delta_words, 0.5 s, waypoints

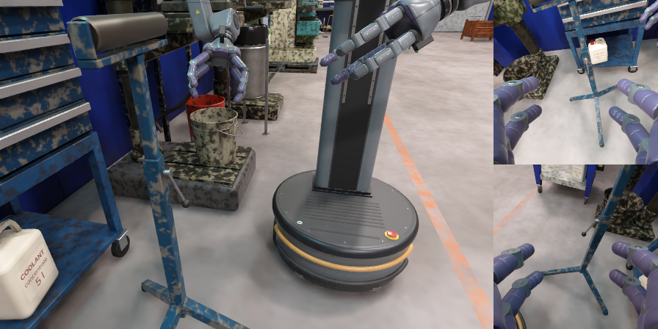R -86 204 817, -7 57 -82, -99 -14 -1, 106, tips 22 -66 176, 22 59 176, -22 59 176, -22 -59 176. L 176 100 574, -84 52 -13, 4 29 96, 108, tips 22 67 176, 22 -60 176, -22 -60 176, -22 60 176. Camera 1005, -1 47 88, 100 1 0

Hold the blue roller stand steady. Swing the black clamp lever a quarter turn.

R left 62 down 33 near 75 tipnear 1 cw 3 tipright 4 close 31t500517500i500485500m500485500r500515500 L left 125 up 4 near 7 tipaway 8 cw 2 tipleft 5 close 36t500483500i500522500m500522500r500478500
